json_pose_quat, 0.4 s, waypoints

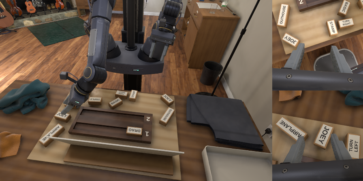R 557 -210 104, 20 -66 -72, -96 -28 -1, 50. L 285 173 230, 48 -21 -85, -40 -92 0, 50. Base. Camera 972 143 629, -73 -7 -68, -12 99 2
{"right": {"position": [0.557, -0.210, 0.104], "rotation": [0.220, 0.741, -0.557, 0.304], "gripper": 0.050}, "left": {"position": [0.285, 0.173, 0.230], "rotation": [0.054, 0.942, -0.198, 0.267], "gripper": 0.050}, "base": [0.000, 0.000, 0.000]}

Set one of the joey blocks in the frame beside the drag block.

{"right": {"position": [0.561, -0.212, 0.083], "rotation": [0.235, 0.606, -0.735, 0.192]}, "left": {"position": [0.286, 0.173, 0.229], "rotation": [0.055, 0.942, -0.198, 0.266]}, "base": [0.000, 0.000, 0.001]}
